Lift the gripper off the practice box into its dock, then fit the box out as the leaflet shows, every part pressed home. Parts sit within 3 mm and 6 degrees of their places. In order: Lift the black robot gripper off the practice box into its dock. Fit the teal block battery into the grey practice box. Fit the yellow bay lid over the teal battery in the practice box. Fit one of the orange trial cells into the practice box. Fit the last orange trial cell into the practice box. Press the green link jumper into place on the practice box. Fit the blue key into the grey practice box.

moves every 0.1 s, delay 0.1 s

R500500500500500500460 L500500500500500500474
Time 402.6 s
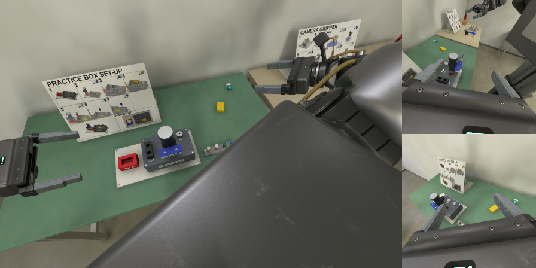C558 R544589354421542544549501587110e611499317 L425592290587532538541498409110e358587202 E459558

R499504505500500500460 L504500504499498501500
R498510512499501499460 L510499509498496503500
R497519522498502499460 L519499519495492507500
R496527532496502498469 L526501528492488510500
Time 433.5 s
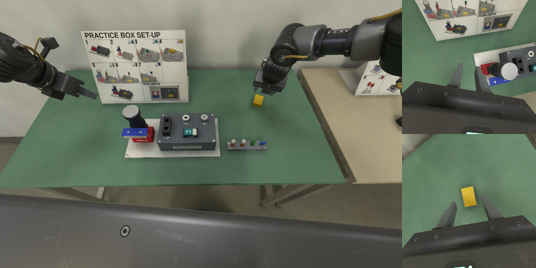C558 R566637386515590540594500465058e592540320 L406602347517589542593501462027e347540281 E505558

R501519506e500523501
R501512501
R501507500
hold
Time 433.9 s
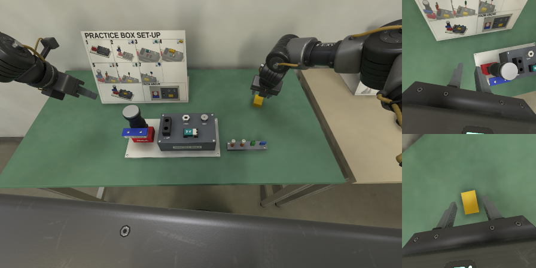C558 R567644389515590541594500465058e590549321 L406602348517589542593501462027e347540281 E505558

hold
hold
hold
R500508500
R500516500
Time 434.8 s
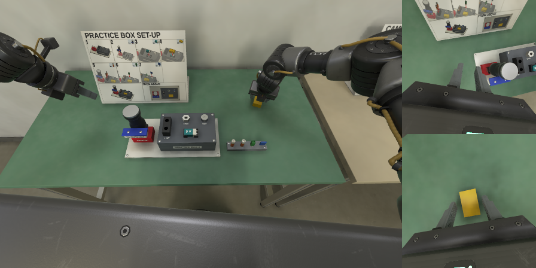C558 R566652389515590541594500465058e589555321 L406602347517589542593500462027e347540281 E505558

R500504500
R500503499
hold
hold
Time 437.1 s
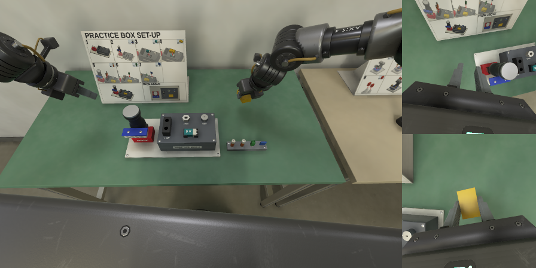C558 R539629373487590541595499532038e595535318 L406602348517589542593500462027e347540281 E505558

R448481463500466501500
R449485462499466501500
R449488461499465500500
R448492459500465500500
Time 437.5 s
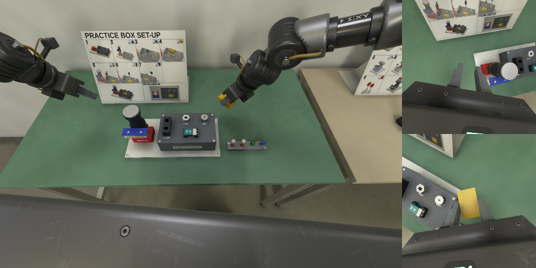C558 R519621358469590530570500572038e591529318 L406602348517589542593500462027e347540281 E505558

R449497459500466501500e473496506
R451504459500467501500
R455509462500468501500
R462516468500473501500
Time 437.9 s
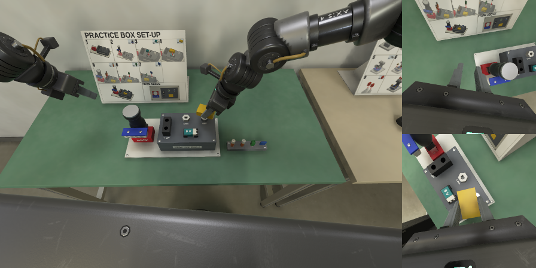C558 R499620342459590513529500596038e581527320 L406601348517589542593500462027e347540281 E505558

R473520477500480500500
R485520487500489500500
R494516495
R499511498
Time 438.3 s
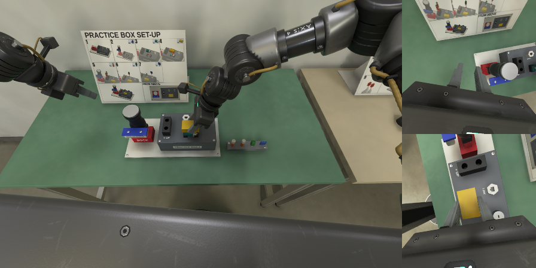C558 R487627332457590500499500600038e570532323 L406601347517589542593500462027e347540281 E505558

R501506499
R501502500500500500500
hold
hold
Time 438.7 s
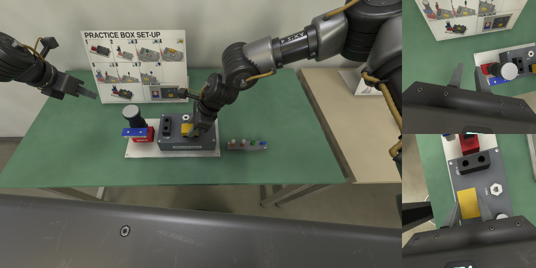C558 R486630331456590499499500600038e570535324 L406601348517589542593501462027e347540281 E505558

hold
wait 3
R500502500
R501505499
R501506499
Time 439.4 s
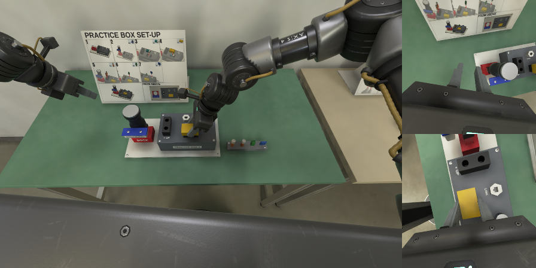C558 R486630331456590499499500600038e570535324 L406601348517589542593500462027e347540281 E505558

R501506500
hold
hold
hold
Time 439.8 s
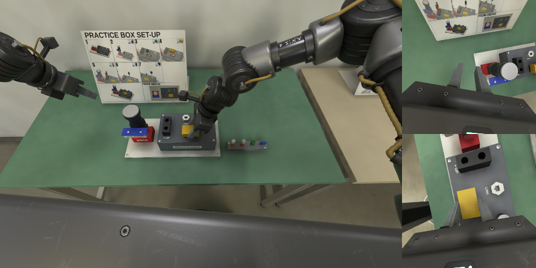C558 R486632331456590499499500600038e570537324 L406601347517589542593500462027e347540281 E505558

R500503500
R500507500
R500509499
R500508499
R500508499
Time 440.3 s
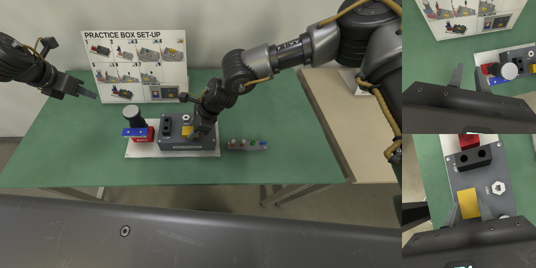C558 R486634331456590499499500600038e569539324 L406601348517589542593500462027e347540281 E505558

R500510499
hold
hold
R500504500
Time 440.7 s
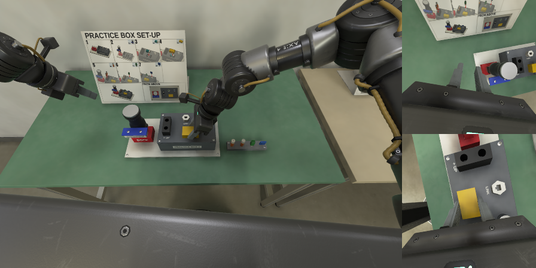C558 R486635332456590499499500600038e569539325 L406601348517589542593501462027e347540282 E505558

R500500500
R500499499
hold
hold
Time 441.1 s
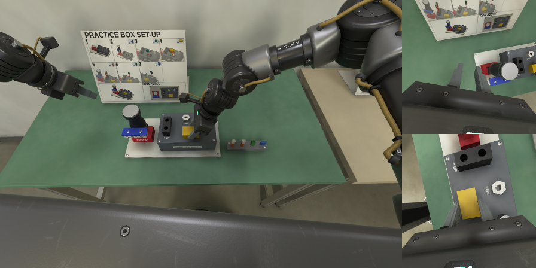C558 R487635331456590499499500600038e570539324 L406601347517589542593500462027e347540281 E505558

hold
hold
R500499499500500500515
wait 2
R500499500
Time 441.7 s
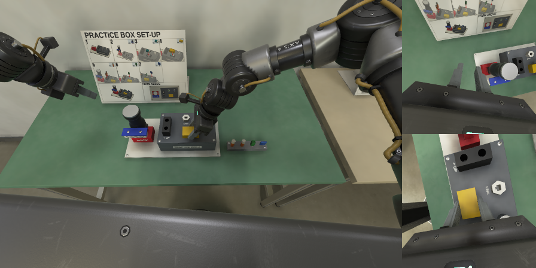C558 R487635331456590499499500600042e570539324 L406601347517589542593500462027e347540281 E505558

hold
hold
R500495500
R500487500e499485498
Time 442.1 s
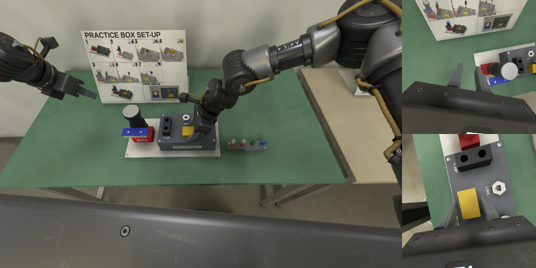C558 R486634331456590499499500600053e570539324 L406601348517589542593500462027e347540281 E505558

R503479499e503481497
R507474499500502500500e509477495
R518473499500506500474e520477493
R533475498500511499500e533477490
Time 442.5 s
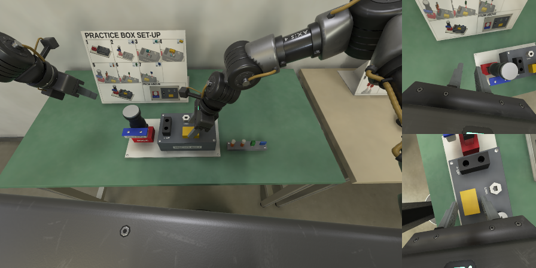C558 R488627331456590500500500600053e572532323 L406602348517589542593500462027e347540281 E505558

R547483497500517499500
R556496495500522499500
R557511494500523499500
R555523494500522499500
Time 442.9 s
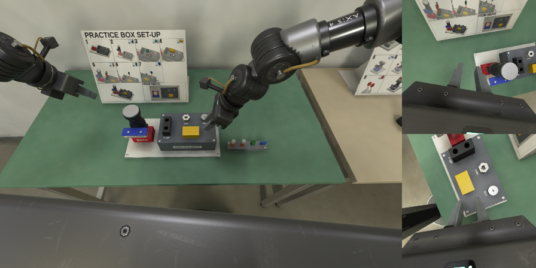C558 R504620330458590510522500598027e587526319 L406601348517589542593500462027e347540281 E505558

R545530496499518499500e533518492
R533531496499513499500
R522528498499508499500
R511522498
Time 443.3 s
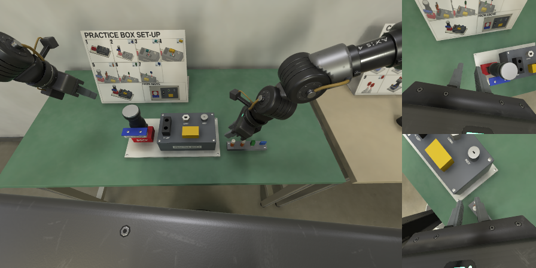C558 R524632328463591520547500588027e602535315 L406601347517589542593500462027e347540281 E505558

R505514500
R501508499
R500504500
hold
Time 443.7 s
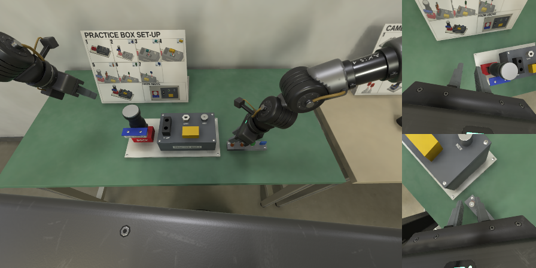C558 R526637328464591520549500587027e603539315 L406601347517589542593500462027e347540281 E505558

hold
hold
R502508500
R503516501
R504521501e506523499
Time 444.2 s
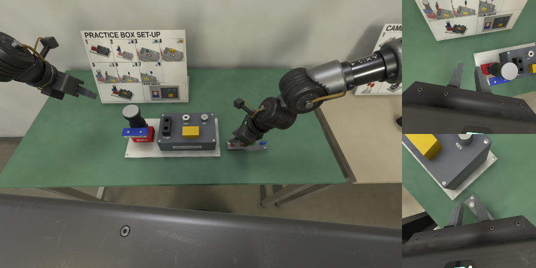C558 R527640328464591520548500587027e604542315 L406601348517589542593500462027e347540281 E505558

R503519501e508527498
R502515500
R501510499
R500505499
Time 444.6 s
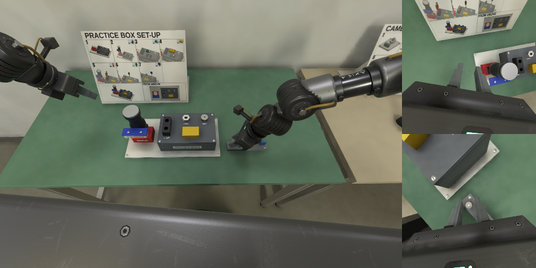C558 R527647328464591520549500587027e606550314 L406602347517589542593501462027e347540281 E505558

R500502500
hold
R500501500
R500500500500500500473
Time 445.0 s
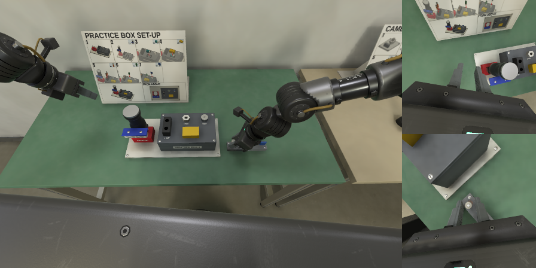C558 R528648328464591520548500587027e606551314 L406602347517589542593500462027e347540281 E505558

hold
hold
hold
hold
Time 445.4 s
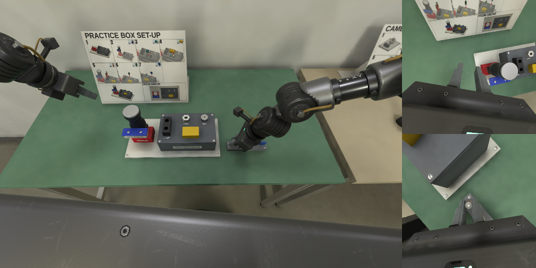C558 R527648328464591520548500587013e606551314 L406602348517589542593501462027e347540281 E505558

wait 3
R500491500
R499481500
R494468502
R487461504
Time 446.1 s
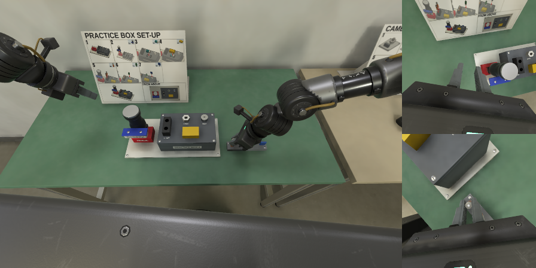C558 R527645328464591520549500587013e606548314 L406602347517589542593501462027e347540281 E505558

R475456508e476461507
R464457512500500500500e466460509
R455460514
R450464514
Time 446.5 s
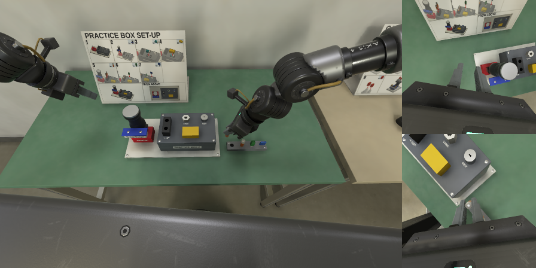C558 R518628331464591520549500587013e597534317 L406602348517589542593501462027e347540281 E505558

R447468513
R445473512
R443480511e445487505
R441487511e442491503
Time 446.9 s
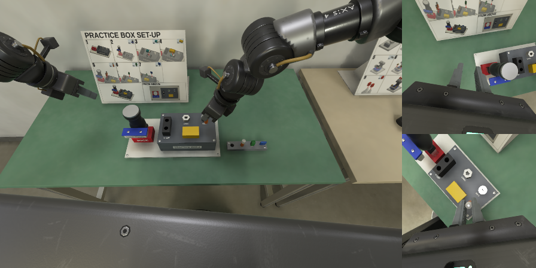C558 R498615337464591520549500587013e578524320 L406601348517589542593501462027e347540281 E505558

R440496511e440500502
R441504511e442509501
R450512510e451517501
R463518508
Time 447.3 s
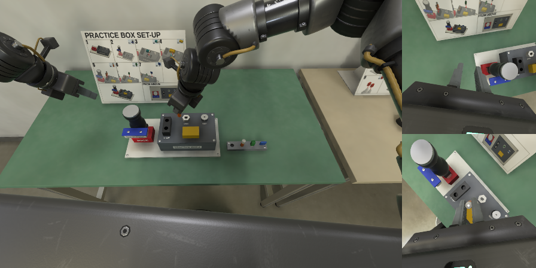C558 R474613341464591520549500587013e555523321 L406602348517589542593501462027e347540281 E505558

R480519504
R492517502
R499511501
R501507500
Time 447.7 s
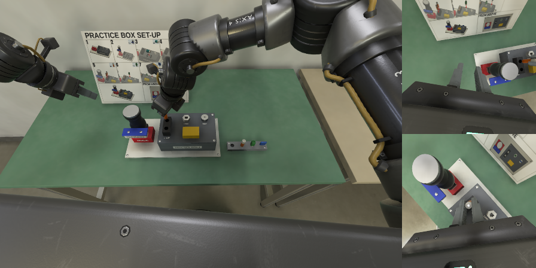C558 R463620343464591520549500587013e544530321 L406602347517589542593500462027e347540281 E505558

hold
hold
hold
hold
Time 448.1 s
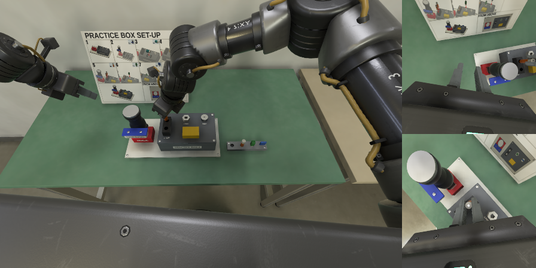C558 R463621343464591520549500587013e544532322 L406602348517589542593500462027e347540281 E505558

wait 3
R501502500
R501503499
R501505499
R501505500
R500504500
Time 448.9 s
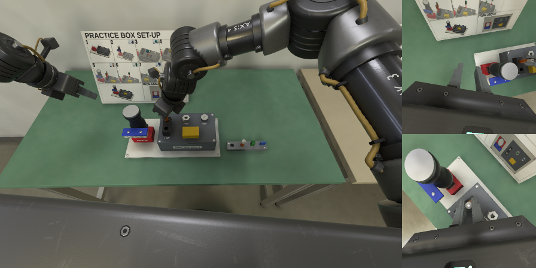C558 R463623343464591520549500587013e544532322 L406602347517589542593500462027e347540281 E505558

hold
hold
hold
R500504500
R500508500
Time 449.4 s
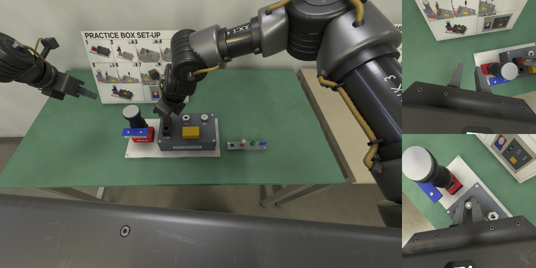C558 R463624343464591520549500587013e544534322 L406602348517589542593500462027e347540281 E505558

R500511500
R500511500
R501509499
R501507499
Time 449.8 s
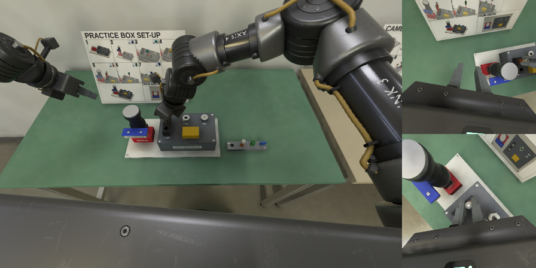C558 R463627343464591520549500587013e543536322 L406602347517589542593500462027e347540281 E505558

R500504500
R500503500
hold
hold
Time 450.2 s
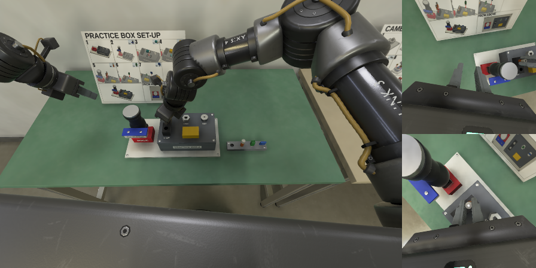C558 R463629343463591520549500587013e543537323 L406602348517589542593501462027e347540282 E505558

R500500501500500500500
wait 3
R500501500500500500515
R500501500500500500514
hold
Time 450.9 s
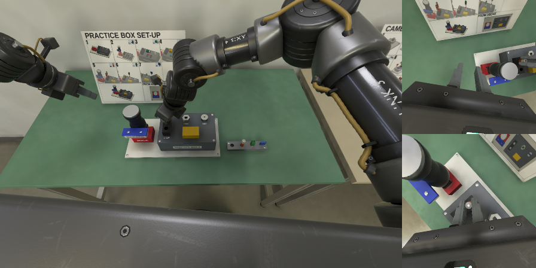C558 R463629343463591520549500587014e543537323 L406602348517589542593501462027e347540281 E505558

R500500500
hold
R501493499
R501485499
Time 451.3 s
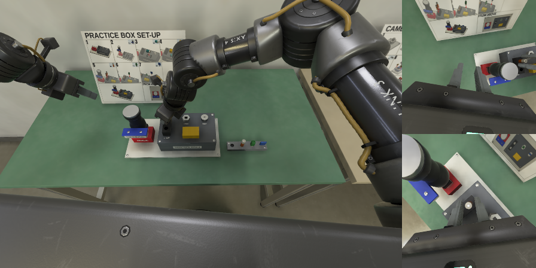C558 R463629343464591520549500587027e543537322 L406602347517589542593500462027e347540281 E505558

R505477499500501499500
R512473498
R527476495500502500500
R544484491500504500500
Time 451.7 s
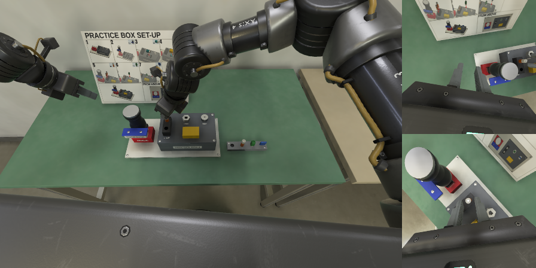C558 R469619342465591521550499587027e550529322 L406602348517589542593500462027e347540281 E505558

R557492489500506501500
R564499489499508500500e555490498
R565505488499509500500
R564508488500511500500
